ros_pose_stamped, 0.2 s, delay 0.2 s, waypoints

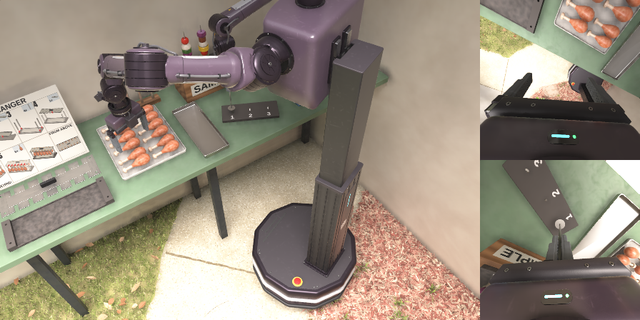R 449 -70 153, 0 0 -100, -25 97 0, 5. L 452 430 288, 0 0 -100, 0 -100 0, 110. Base. Camera -452 927 1245, 43 -49 -76, -80 -60 -7
right_pose: {position: {x: 0.4490, y: -0.0702, z: 0.1534}, orientation: {x: 0.124, y: -0.992, z: 0.000, w: 0.002}}
right_gripper: {position: 0.0051}
left_pose: {position: {x: 0.4522, y: 0.4305, z: 0.2885}, orientation: {x: 1.000, y: 0.000, z: -0.001, w: 0.001}}
left_gripper: {position: 0.1100}
base: {forward: 0.0000, left: 0.0000, turn_left: 0.000}

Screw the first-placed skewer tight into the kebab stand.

right_pose: {position: {x: 0.4502, y: -0.0706, z: 0.1533}, orientation: {x: 0.125, y: -0.992, z: 0.002, w: 0.002}}
right_gripper: {position: 0.0261}
left_pose: {position: {x: 0.4520, y: 0.4308, z: 0.2886}, orientation: {x: 1.000, y: 0.000, z: -0.001, w: 0.000}}
base: {forward: -0.0004, left: 0.0003, turn_left: 0.001}
